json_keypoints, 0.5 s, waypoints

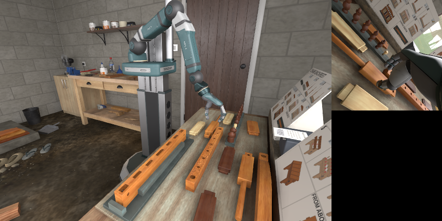R 148 552 857, 14 0 -99, -1 100 0, 48, tips 15 15 124, 21 78 126, 4 78 125. Base. Camera 961 738 1199, -81 -48 -34, -50 86 -2
{"arm": {"points": [132.2, 551.9, 975.6, 148.6, 518.1, 856.7, 148.3, 586.0, 856.7], "thumb": [15.2, 15.4, 124.3], "index": [21.3, 78.1, 125.5], "middle": [3.7, 78.5, 124.9]}, "base": [0.0, 0.0, 0.000]}

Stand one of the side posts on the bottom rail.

{"arm": {"points": [133.4, 551.8, 930.1, 149.7, 517.8, 811.1, 149.3, 586.0, 811.2], "thumb": [15.4, 15.2, 124.3], "index": [21.2, 78.3, 125.5], "middle": [3.7, 78.5, 124.8]}, "base": [-0.2, 0.0, 0.000]}
